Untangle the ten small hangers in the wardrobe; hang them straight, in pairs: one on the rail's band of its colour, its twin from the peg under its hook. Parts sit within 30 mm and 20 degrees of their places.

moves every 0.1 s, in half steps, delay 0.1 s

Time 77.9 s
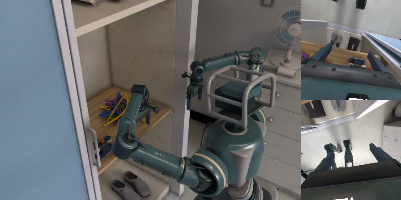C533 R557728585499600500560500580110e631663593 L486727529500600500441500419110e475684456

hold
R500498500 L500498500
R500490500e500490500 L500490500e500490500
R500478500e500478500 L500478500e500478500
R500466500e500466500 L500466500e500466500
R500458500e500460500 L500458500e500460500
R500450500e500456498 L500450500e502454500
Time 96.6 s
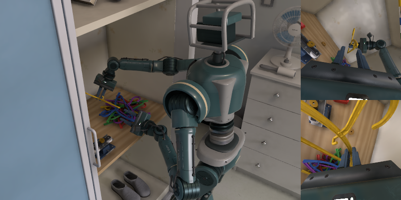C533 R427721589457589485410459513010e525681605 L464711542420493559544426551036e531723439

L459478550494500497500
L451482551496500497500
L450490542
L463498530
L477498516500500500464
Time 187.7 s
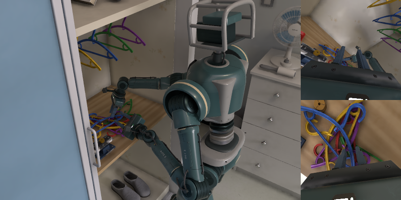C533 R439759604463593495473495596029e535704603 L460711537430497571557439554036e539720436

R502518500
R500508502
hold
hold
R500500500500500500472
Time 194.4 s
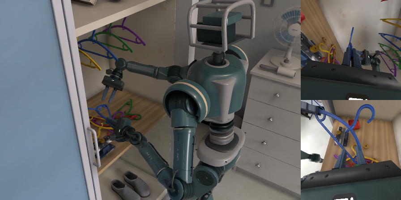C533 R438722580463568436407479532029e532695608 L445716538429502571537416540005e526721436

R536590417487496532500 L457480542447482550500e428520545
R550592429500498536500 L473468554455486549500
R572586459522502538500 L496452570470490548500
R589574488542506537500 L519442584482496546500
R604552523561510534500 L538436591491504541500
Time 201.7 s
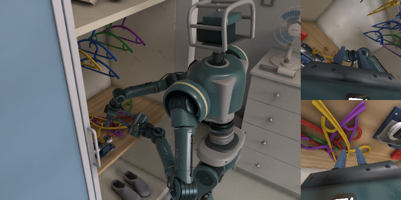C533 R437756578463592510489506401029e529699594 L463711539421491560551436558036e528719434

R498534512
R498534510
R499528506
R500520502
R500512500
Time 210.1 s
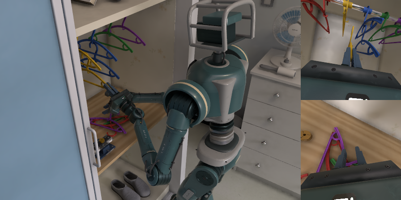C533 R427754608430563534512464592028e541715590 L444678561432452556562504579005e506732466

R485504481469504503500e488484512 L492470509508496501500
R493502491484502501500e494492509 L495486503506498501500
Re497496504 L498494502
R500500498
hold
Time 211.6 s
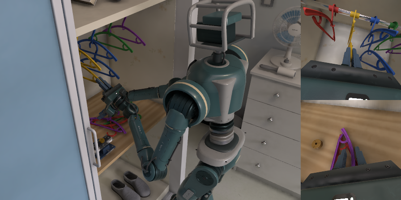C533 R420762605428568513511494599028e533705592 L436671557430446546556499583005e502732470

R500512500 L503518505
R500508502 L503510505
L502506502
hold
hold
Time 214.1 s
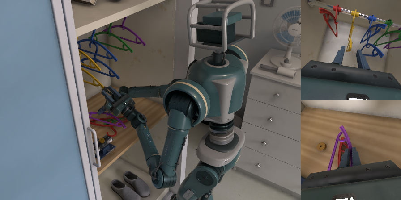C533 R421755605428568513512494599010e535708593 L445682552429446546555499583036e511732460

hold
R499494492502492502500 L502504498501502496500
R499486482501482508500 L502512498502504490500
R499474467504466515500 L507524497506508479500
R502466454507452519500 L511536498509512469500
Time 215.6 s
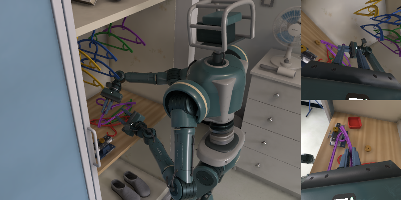C533 R436735574466567434406473522010e531697604 L461714546434493575556429543036e528723439

R582464467481426517500 L551552476519522461500
R578464472479440519500 L546546477515518468500
R560476481481460515500 L533530485510512477500
R536484490488476510500 L520518491506506487500
R517494495493488505500 L509508495503502494500
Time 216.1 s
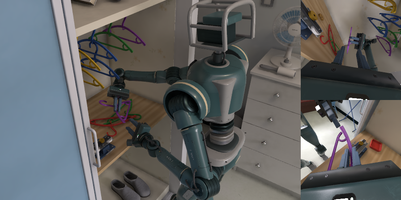C533 R454727567498553416411461477010e530694604 L472725541446500584538411525036e549719437

R507496497 L504504499501500496500
R502500498 L502500500
R500500500500500500500
hold
R500500500
L498500502
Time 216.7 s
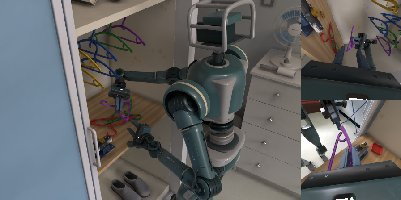C533 R456726567501552414413459474010e530695604 L473726541446501584535410524036e550718437

L491498505498502502500
L484494512498504502500
L474492524496506499500
L466494537496504499500
L467498541
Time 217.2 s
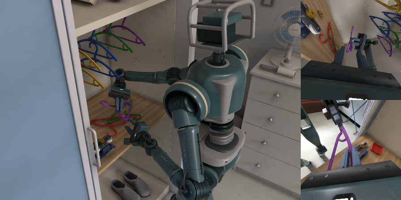C533 R456726567501552414413459474010e530696604 L469725544449503586537410525036e539718433

L473500540498502500500
L483500530
L489500516500500500464
hold
L500500502
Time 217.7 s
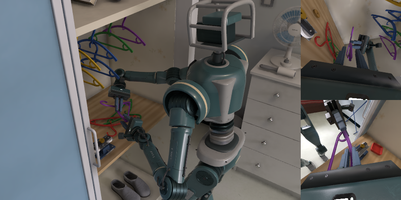C533 R456727567501552414413459474010e530696604 L464725552449503586537410525026e519719435

hold
hold
hold
R500500500500500500510
hold
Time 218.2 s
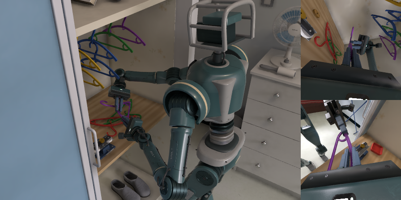C533 R456727567501552414413459474010e530696604 L464725552449503586537410525005e519719435

hold
hold
R500498500500500500508
R501494504
R503490509
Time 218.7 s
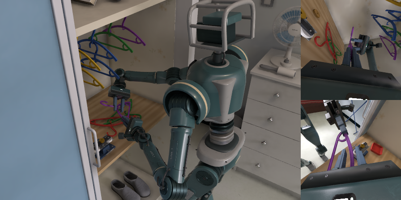C533 R456726567501552414413459474028e530695604 L464725552449503586537410525005e519719435

R505480517
R509472522498500502500 L496500499
R508474513490506498500 L473508491496496501500
R509488493479512494500 L446514485492490501500
R514522462468524487500e545574495 L412512494487482504500
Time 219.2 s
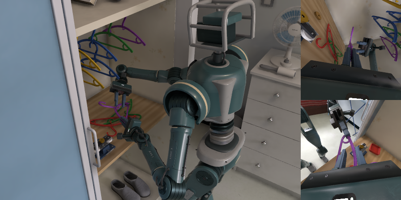C533 R458721570499548412412458479028e532697607 L460726551447505585537411528005e518719435

R524556441463532478500 L394500513487476508500
R540580440471538469500 L406476551488476514500
R552584454486538463500 L435452585491480519500
R563582474500536462500 L474438607492486525500
R566576491512532463500 L503434614491490527500
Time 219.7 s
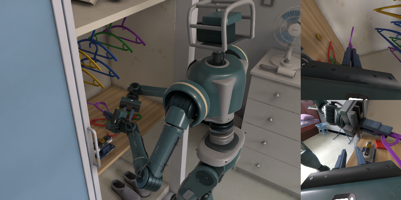C533 R467737557479530407403479515028e551721602 L439720562431505572539419543005e497720447

R570568505522532467500 L527434616491496527500
R570562518528532468500 L542436616489500529500
R572556530531532471500 L552440612489502531500
R575550539535534473500 L561444607489502533500
R575546549538536478500e593512515 L572448603486502534500
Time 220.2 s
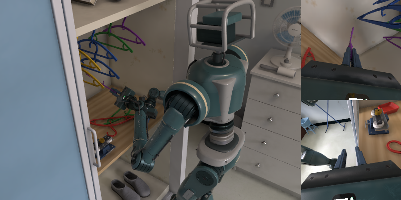C533 R485753561465557425409499542028e577733604 L447705591429493570557436551005e490727478

R578544557541538483500e594508509 L579452600484502536500
R578538568543540487500 L585456597484502538500
R580532578544542491500 L590458594483502542500
R580524590545544499500 L597458587482498546500
R579516600545544507500e614482495 L598454579484492550500
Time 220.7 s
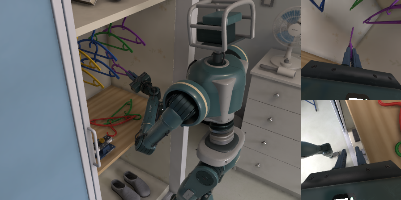C533 R505763578453582467430488571028e602734607 L469693617434479572574467558005e492727505

R571504609539538519500e623468492 L594444570489482553500
R561494611532532530500e624454496 L585432561497472552500
R542486592519520534500 L562428545505466543500
R522484564509510532500 L536432528511468532500
R506486539502504523500 L512450512511478520500
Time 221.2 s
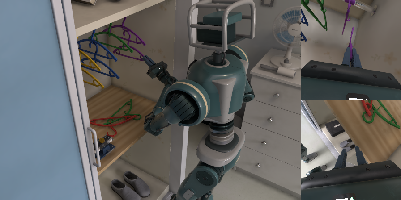C533 R521762603431573503458457580028e632725607 L489678632433454558565500576005e502719529

R501492520500502514500 L503470505509488510500
R499496508 L500486502506494503500
R499498504499500504500
L500498500502498500500
hold
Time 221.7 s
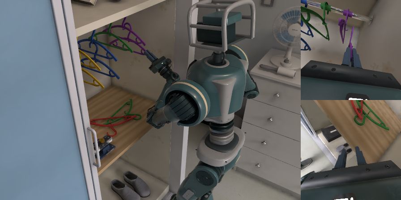C533 R521760607425565504464453581028e638720608 L490672633432446549559500581005e506715537

L500500500
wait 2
L495500495500498502500
L492502489502496502500
L483502479504496503500
L478502472504496503500
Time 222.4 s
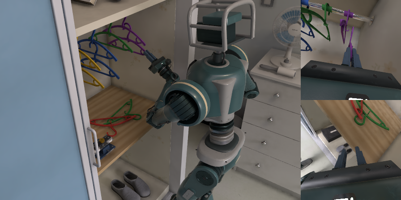C533 R521761607425566504464453581028e638720608 L490672632431445548557500582005e505715537

L477504470
L480508472
L490514486
L498520498
L503518505
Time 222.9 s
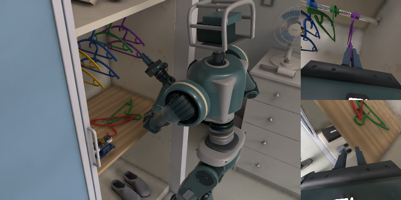C533 R521761607425566504464453581028e638720608 L485673626431444546556499583005e501718531

L503512505500500500519
hold
hold
hold
L502500500500500500512
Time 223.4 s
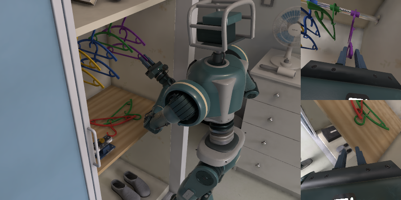C533 R521761607425566504464453581028e638720608 L485676627431444546556499583024e502718531

L505504497
L509508493
L518514489
L527520482
L534530475
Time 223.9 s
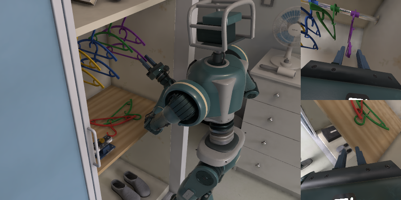C533 R521761607425566504464453581028e638720608 L487678626431444546556499583036e503719530

R493500493496500499500 L536536465499500496500
R466494462478496498500 L507534444493502479500e506532452
R435488428458492499500 L470528424491502458500
R414482409448492495500 L445524416492502450500
R408482406447492489500 L441522417494502450500
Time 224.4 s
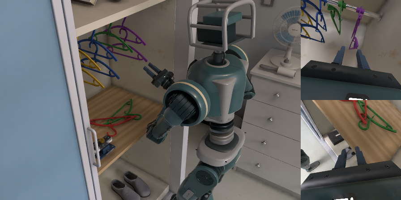C533 R514759600425566492461466586028e631724610 L491686614424457548556494583036e505726520

R405484409450494482500e371550483 L442522420497502455500
R403486413453496476500e363542473 L444524420501502456500
R400486417458498471500e353528468 L446528420505502460500
R397486426465498468500e347510469 L451530419508502463500
R393488438472500463500 L453534415514502466500
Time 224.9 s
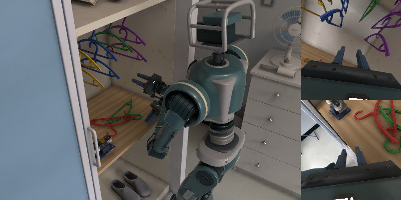C533 R489755577437567460456511589028e597735606 L476692592415491551552473581036e506733502

R390492452483502459500 L456538410517500468500
R390496476499504457500 L460546400523500473500
R394502505517502458500 L465552391526500478500
R411508550538496464500 L474554386527498484500e512470344
R433512588554488470500 L484550388526496490500
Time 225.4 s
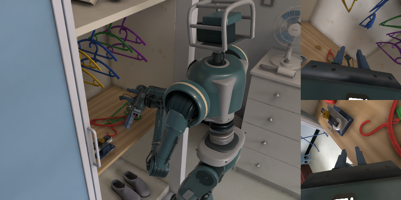C533 R461754568464582455466533588028e555724600 L465702568415505553543448573036e506734473

R460512609556484479500 L493540406521494495500
R481510604549482484500 L498530427514494498500
R493510578536484490500 L500518453508496499500
R498506548521490495500 L500510474504498501500
R500504522511496498500 L500504488502498500500
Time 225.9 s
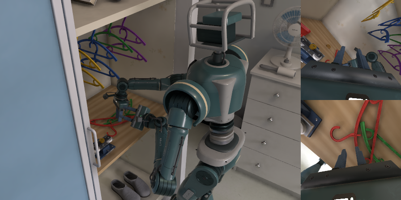C533 R451756591485598491458501591028e535704602 L463711546414501552539435565036e511724444

R500502512 L499502494
R500502502
hold
hold
hold
R500508500500500502500
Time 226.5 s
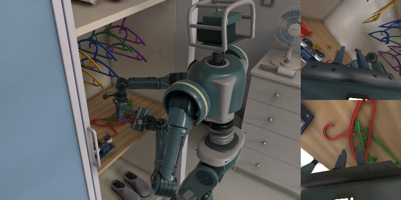C533 R451757594486599496456498590028e534703603 L463712544414500551538434565036e511723443

R498520500499500504500
R496536499499500506500
R494546499497500508500
R496546499
R498538500497500504500
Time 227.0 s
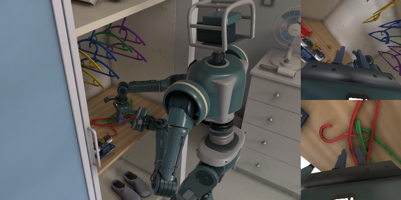C533 R450765594481598494456497590028e535705602 L463712544414500551538434565036e511723443

R498524500500500502500
R500514502
R500508500
hold
R500508500500500500472
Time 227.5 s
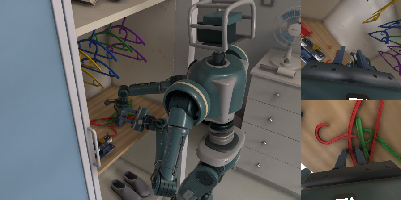C533 R450769594480598494456497590028e535705600 L463712544414500551538434565036e511723443

hold
hold
hold
R499508506502502500500
hold
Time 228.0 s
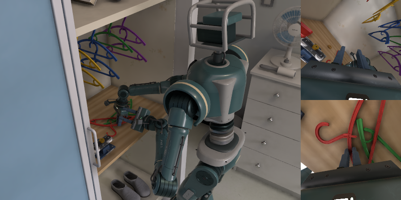C533 R450769593481598493456498590011e535706600 L463712544414500551538434565036e511723443

hold
R499500506
R499488506
R499468504
R500454500
R500458500
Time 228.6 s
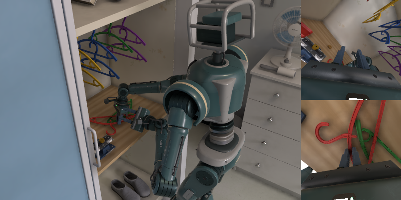C533 R450765594480598494457497590011e536706601 L463712544414500551538434565036e511723443

R500472500
R500486500
hold
hold
hold
R494492499492504499500 L499508508503504496500
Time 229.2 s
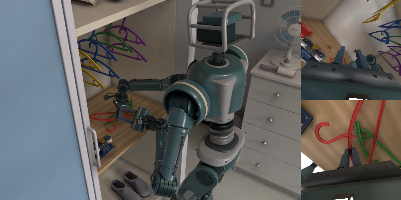C533 R450760594481598494457497590011e536705603 L463712544414500551538434565036e511723443

R488482500485514495500 L497518518505508493500
R475466502473532491500 L495532532512516488500
R465454502465552488500 L494546546517520483500
R461444502464572486500 L501556555522522479500
R461442502470584487500 L510558560523520482500
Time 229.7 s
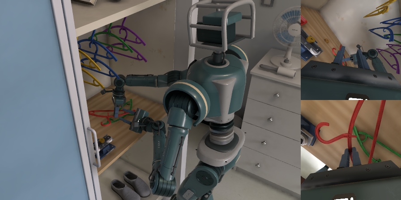C533 R446753594483597481478515596011e530697601 L462718551419503559538426556036e510723444

R468444499475588492500 L517556559525512486500
R473450493480588501500 L519554556524502490500
R484458487484578510500 L519550554521494495500
R491462480487566516500 L516544549518488501500
R497474481491544517500 L512532536514488502500
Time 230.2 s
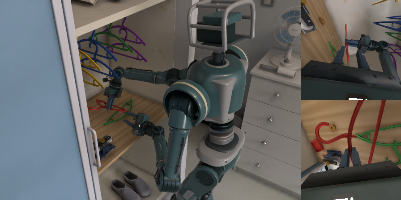C533 R438740593467592477547537580011e531698601 L466732565424498565533413536036e517732456

R498484486494524513500e522534500 L506518523508490501500
R500492490497510508500e512516504 L504508511
R499496494 L501504504500498500500
hold
R500500500500500500500 L500500500
